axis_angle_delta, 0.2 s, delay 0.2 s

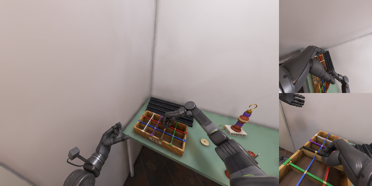R 461 -365 931, -21 42 -88, 69 70 17, 0, tips 16 39 124, 24 54 125, 4 51 124, -11 43 57, -21 38 54. L 391 -48 1099, 24 -96 13, -94 -20 27, 96, tips 15 12 123, 21 -106 124, 4 -106 125, -13 -107 122, -28 -104 102. Base. Camera 76 -31 1488, 82 -28 -50, -32 -95 0

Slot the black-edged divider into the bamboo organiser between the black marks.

right position: 0.1 0.0 -1.2; rotation: -0.13 0.58 -0.80 0.2; thumb: 0.2 2.8 -1.3; index: -0.3 -1.0 -0.4; middle: 0.1 -1.2 -0.7; ring: 0.0 0.0 -0.1; little: 0.1 0.0 0.1
left position: 0.0 0.0 0.0
base: 0.0 0.0 0.0
